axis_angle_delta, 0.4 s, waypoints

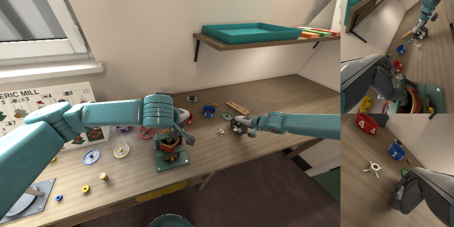R 555 -367 -4, 4 0 -100, 96 26 4, 6, tips 18 32 107, 18 61 108, 7 45 63. L 439 -40 152, 3 -2 -100, -87 49 -4, 17, tips 17 -24 106, 17 -69 107, 6 -44 74. Base. Head 0 45. Camera 166 0 523, 71 0 -71, 0 -100 0

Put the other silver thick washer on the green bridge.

right position: -0.5 1.2 4.1; rotation: 0.30 0.06 0.95 1.5; gripper: 0.0; thumb: 0.1 0.8 -0.4; index: 0.2 -1.0 -0.5; middle: 0.0 0.0 0.0
left position: 0.2 0.2 4.9; rotation: -0.08 -0.04 1.00 1.0; gripper: 1.7; thumb: 0.0 0.0 0.0; index: 0.0 -0.1 0.0; middle: 0.0 0.0 0.0
base: 0.0 0.0 0.0
